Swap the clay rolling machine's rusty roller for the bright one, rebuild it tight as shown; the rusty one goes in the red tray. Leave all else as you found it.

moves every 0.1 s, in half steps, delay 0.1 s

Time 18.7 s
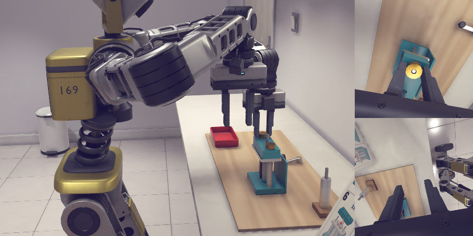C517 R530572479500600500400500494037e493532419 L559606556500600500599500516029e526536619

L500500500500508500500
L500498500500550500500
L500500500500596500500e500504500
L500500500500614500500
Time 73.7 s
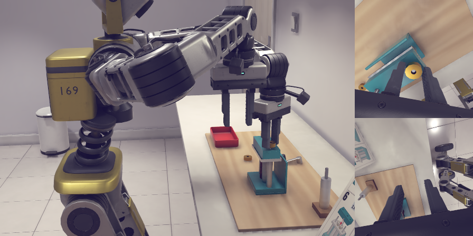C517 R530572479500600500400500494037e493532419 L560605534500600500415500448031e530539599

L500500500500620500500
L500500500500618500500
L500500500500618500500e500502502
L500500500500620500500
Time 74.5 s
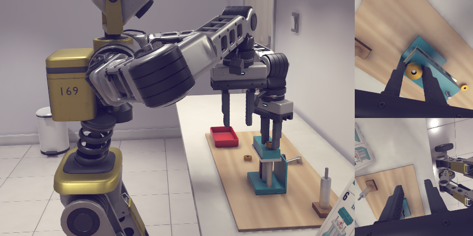C517 R530572479500600500400500494037e493532419 L560606534500600500458500591031e530542599

L500500500500550500500
L500500500500522500500
L500500500500506500469
hold
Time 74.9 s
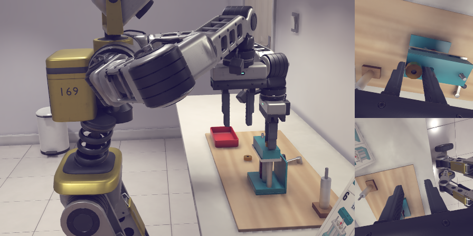C517 R530572479500600500400500494037e493532419 L560605534500600500499500600030e530542599

hold
hold
L500500500500474500500
L500500500500428500500
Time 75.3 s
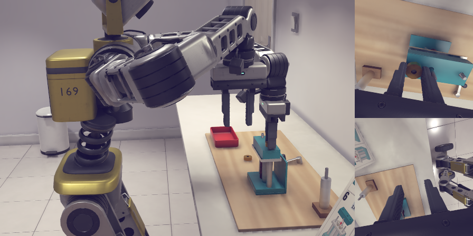C517 R530572479500600500400500494037e493532419 L560605534500600500497500600026e530542599

L500500500500396500500e500494498
L500500500500388500500
L500500500500386498500e501492496
L500500500500386498500
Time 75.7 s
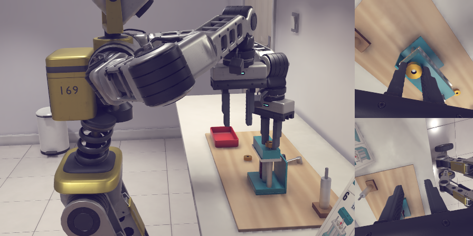C517 R530572479500600500400500494037e493532419 L560605534500600500421500562026e530541599

L500500500500386500500e498488500
L500500500500386500500
L500500500500386500500
L500500500500386500500e500494498
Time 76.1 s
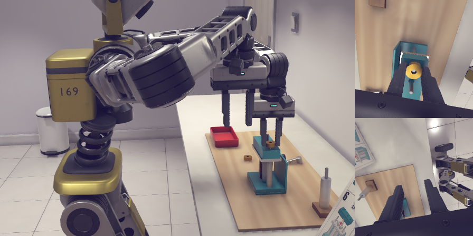C517 R530572479500600500400500494037e493532419 L560605534500600500400500491026e530540599

L500500500500386498500
L500500500500386498500e499486498
L500500500500388500500
L500500500500388500500
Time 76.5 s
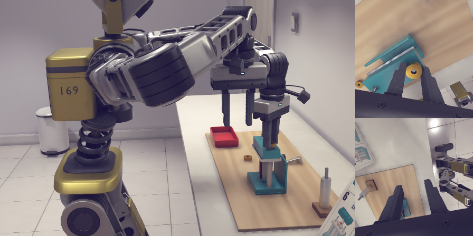C517 R530572479500600500400500494037e493532419 L560605534500600500450500413026e530538599

L500500500500386500500e499488496
L500500500500386500500
L500500500500386500500
L500500500500386500500e499490496
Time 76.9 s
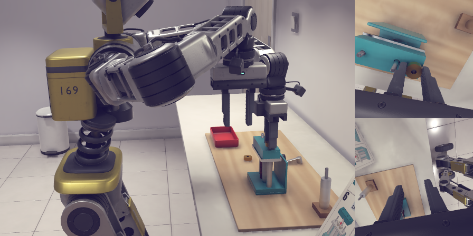C517 R530572479500600500400500494037e493532419 L560605534500600500523500403026e530536598

L500500500500386500500
L500500500500386500500e498484493
L500500500500386500500
L500500500500386500500
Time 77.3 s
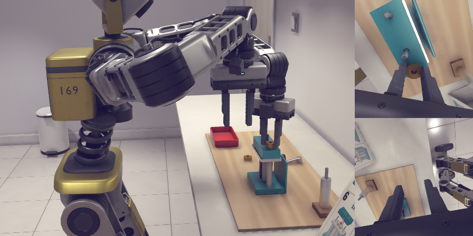C517 R530572479500600500400500494037e493532419 L560605534500600500589500454026e529533597

L500498500500412500500e498486493
L500492500500458500500
L500490500
hold
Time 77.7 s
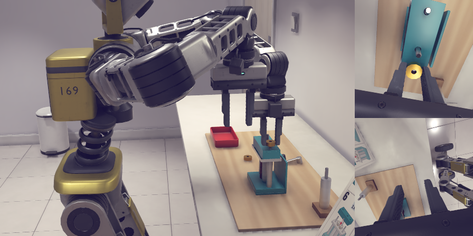C517 R530572479500600500400500494037e493532419 L560604534500600500600500504026e529530597

hold
hold
L500476500
L499456504500504500500
L497456522500524500500
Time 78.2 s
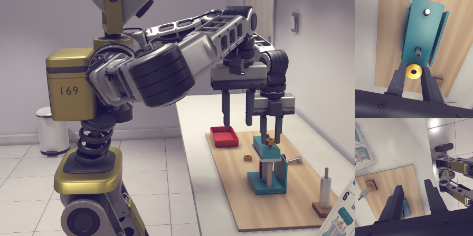C517 R530572479500600500400500494037e493532419 L560600534500600500600500503026e528528598

L495472544500546500500
L496486569500572500500
L493496587502590500500e488502582
L492506593501598502500e484506583
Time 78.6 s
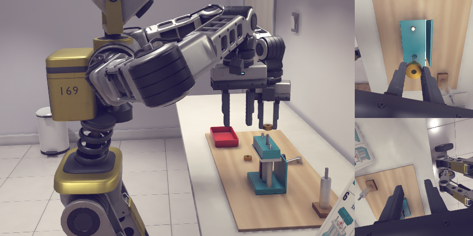C517 R530572479500600500400500494037e493532419 L559595546501600500592499461026e526527612

L492512593501602502500e480512582
L491524588500602502500e477518579
L492534583500602500500
L493542579500602500500
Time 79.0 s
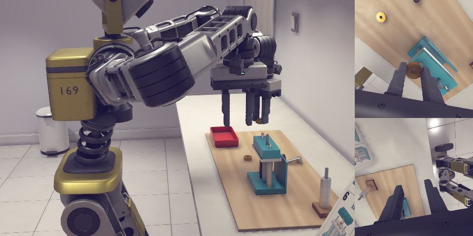C517 R530572479500600500400500494037e493532419 L557598563500600500549500413026e523529625

L492550576500602500500
L492556574500604500500e473532553
L493562572502604500500e472528547
L495564571502602500500e474532541
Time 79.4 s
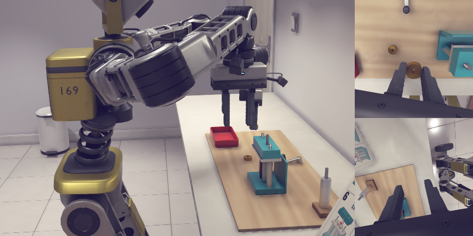C517 R530572479500600500400500494037e493532419 L555609580500600499473499404026e517537639

L493566570500602500500e472532538
L494566568500602500500e471526536
L494562566500598500500e472524532
L494550556500582500500e477524525
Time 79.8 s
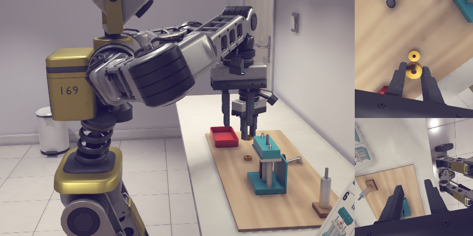C517 R530572479500600500400500494037e493532419 L554623596500600500414500450026e510543648

L496536542500560500500e484514517
L499520522500534500500
hold
hold
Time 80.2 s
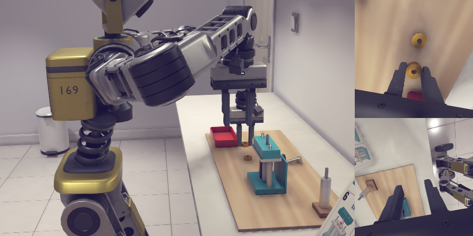C517 R530572479500600500400500494037e493532419 L553632605500600500400499494026e507547651

hold
hold
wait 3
L498518500
L500534500
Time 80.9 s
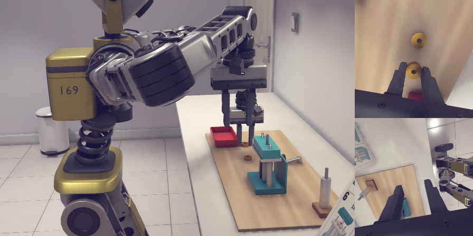C517 R530572479500600500400500494037e493532419 L553632605500600500400500494026e507547651

L500534500500500498500
L500524500
L500514500
L500508500500500500512
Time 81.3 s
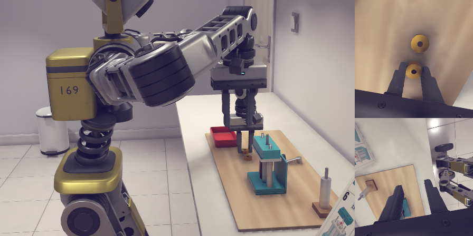C517 R530572479500600500400500494037e493532419 L553638605500600500400500494026e508550650

L500504500
hold
hold
L500496500
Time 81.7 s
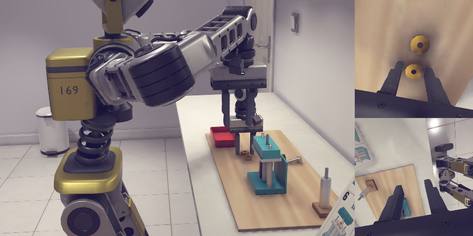C517 R530572479500600500400500494037e493532419 L553639605500600500400500494038e508551650

L500476500
L501454494500500500505
L503432472
L505418448500500500508e519462480
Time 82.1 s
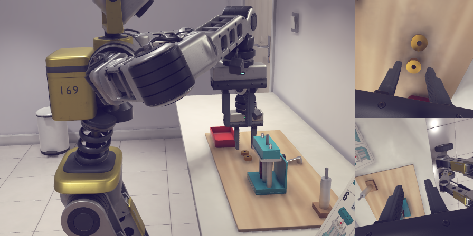C517 R530572479500600500400500494037e493532419 L553632604500600500400500494043e507548651

L508412426e528456470
L508412416500500502506e535458457
L510416410e537460449
L509422405500500500504
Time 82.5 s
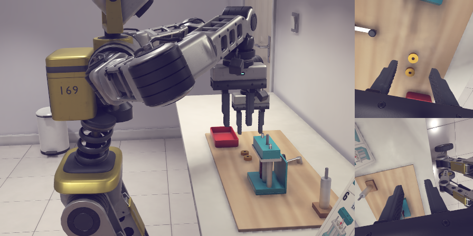C517 R530573479500600500400500494037e493532419 L555613587500600500400500494056e513540645

L511434398
L512446392
L512462385e542482403
L512476385e534484401
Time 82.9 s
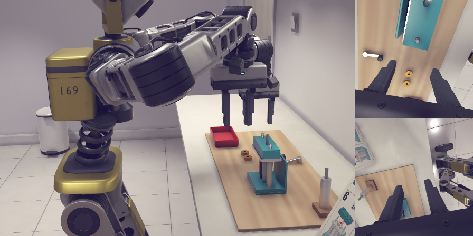C517 R530572479500600500400500494037e493532419 L557600564500600500400500494060e522533629

L509488403
L507496428500500500503
L503502462
hold
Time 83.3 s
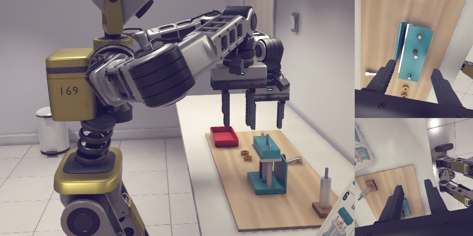C517 R530572479500600500400500494037e493532419 L559597545500600501400500494063e528532609

hold
hold
hold
hold
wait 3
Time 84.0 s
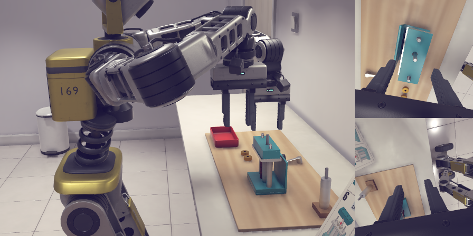C517 R530572479500600500400500494037e493532419 L559598545500600501400500494063e528532609

L501500502
hold
L500500500
hold
L500504500
L500526500
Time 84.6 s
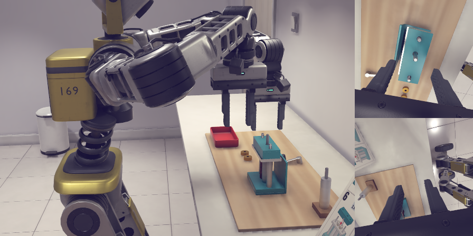C517 R530572479500600500400500494037e493532419 L559598545500600501400500494063e528532609

L500548500
L500556498
L500552498
L500538500e503516497
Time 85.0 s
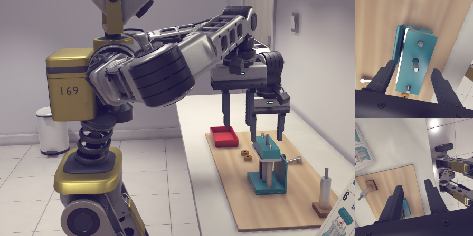C517 R530572479500600500400500494037e493532419 L559609545500600501400500494063e529539609

L500522500e500504500
L500512500
L500508500500500500460
L500502500498500500460
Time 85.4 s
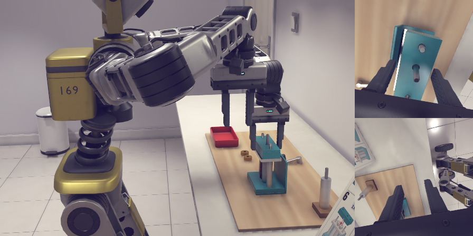C517 R530572479500600500400500494037e493532419 L559612545500600501400500494051e529540608

L500500500498500500460
L500500500500500500490
L500496500500500500490
L500476500500500500490
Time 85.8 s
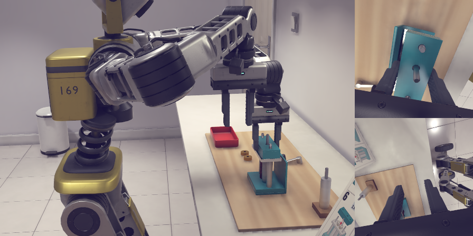C517 R530572479500600500400500494037e493532419 L559612545500600500400500494047e529540609

L500450500
L500428500
L500414502e490452506
L503410513
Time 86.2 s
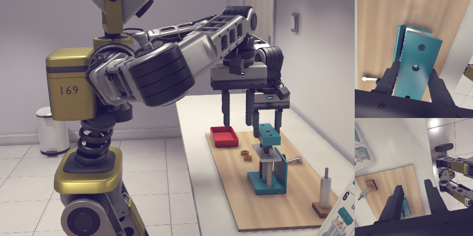C517 R530572479500600500400500494037e493532419 L559598545500600500400500494047e528532610

L506416532
L512438567
L517464599
L521484616e469496583
